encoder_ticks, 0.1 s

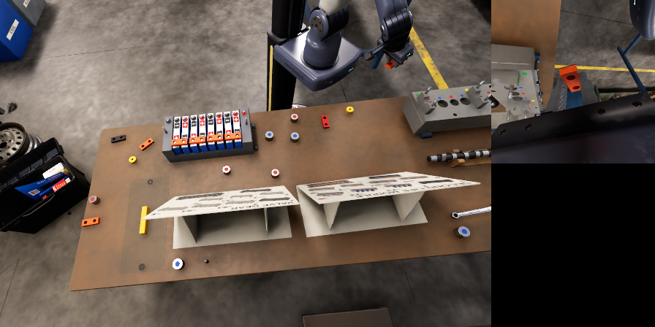R joints 2 9 124 39 52 66, 316 106 1052, 4 49 -87, -100 6 -1, 23. Torso joints 578. Base. Camera 630 -746 1756, -39 21 -90, 58 81 -7
2065,2148,3464,2491,2643,2797,23,578,0,0,2048

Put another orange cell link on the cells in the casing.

2068,2148,3464,2491,2646,2795,0,578,0,-4,2046
